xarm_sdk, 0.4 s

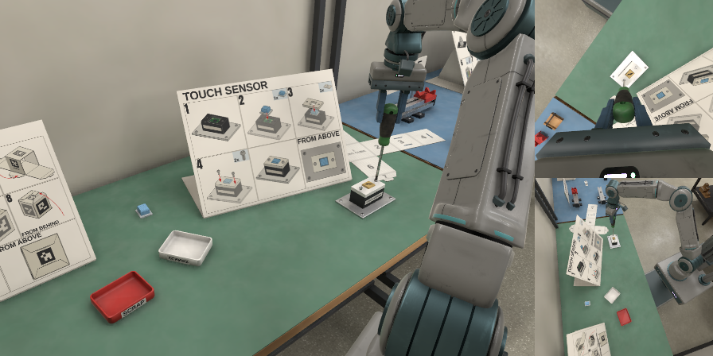R 351 -516 226, 1 -1 -100, 83 56 0, 31. Base. Camera 29 373 636, 50 -67 -54, -79 -61 2
arm.set_servo_cartesian([350.9, -515.9, 225.8, 179.8, 0.5, 124.1])
arm.set_gripper_position(242)
base.move(0.0, 0.0, 0.0)

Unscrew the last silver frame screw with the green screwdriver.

arm.set_servo_cartesian([350.8, -516.9, 227.7, 180.0, 0.4, 122.7])
arm.set_gripper_position(200)
base.move(0.1, 0.0, 0.0)
